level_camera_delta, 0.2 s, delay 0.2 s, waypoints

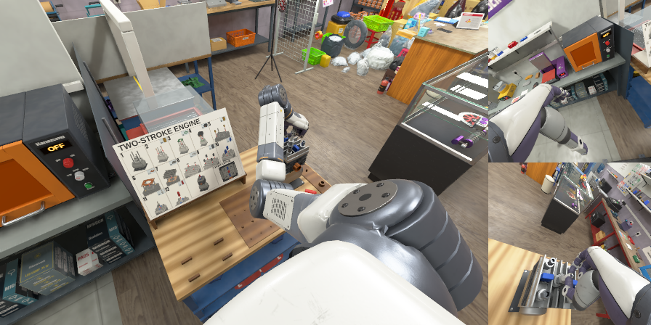R 186 552 649, 0 100 0, 97 0 26, 0, tips 18 37 106, 18 58 108, 6 45 63, -10 42 56, -22 42 51. L -575 310 -156, 12 98 12, 70 0 -71, 96, tips 15 12 123, 21 -106 124, 4 -106 125, -13 -107 122, -28 -104 102. Base. Head -44 47. Camera 824, 0 73 68, 100 0 0

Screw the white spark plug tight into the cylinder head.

R498500500500564500500t505529475i508470473m500500500r500500500l501499501 L501500501500500500500 B500500500 E502500
